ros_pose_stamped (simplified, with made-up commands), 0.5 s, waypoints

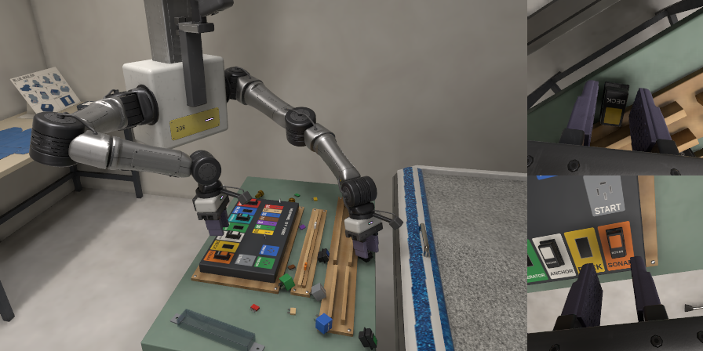R 474 -233 130, 13 7 -99, 50 -86 0, 31. L 745 69 26, 27 -5 -96, -17 -99 0, 34. Base. Camera 1178 -766 705, -63 64 -44, 72 70 -2
right_pose: {position: {x: 0.4735, y: -0.2329, z: 0.1295}, orientation: {x: -0.963, y: -0.260, z: -0.071, w: 0.019}}
right_gripper: {position: 0.0306}
left_pose: {position: {x: 0.7453, y: 0.0691, z: 0.0258}, orientation: {x: 0.987, y: -0.086, z: 0.137, w: 0.012}}
left_gripper: {position: 0.0336}
base: {forward: 0.0000, left: 0.0000, turn_left: 0.000}

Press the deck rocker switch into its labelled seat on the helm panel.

right_pose: {position: {x: 0.4737, y: -0.2332, z: 0.1296}, orientation: {x: -0.963, y: -0.260, z: -0.071, w: 0.019}}
left_pose: {position: {x: 0.7451, y: 0.0687, z: 0.0258}, orientation: {x: 0.987, y: -0.086, z: 0.137, w: 0.011}}
left_gripper: {position: 0.0000}
base: {forward: 0.0001, left: 0.0001, turn_left: 0.000}
